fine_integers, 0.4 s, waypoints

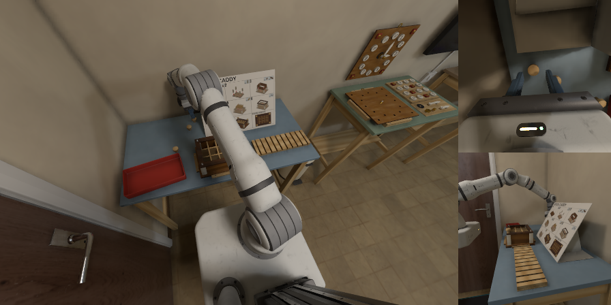R 752 148 72, -1 -14 -99, -100 1 0, 46. Base. Camera -7 132 738, 54 -15 -83, -26 -97 0
75185,14806,7161,21366,-21507,1504,4636,0,0,0

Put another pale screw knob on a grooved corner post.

75545,14729,2184,21480,-21448,1563,4636,0,0,0
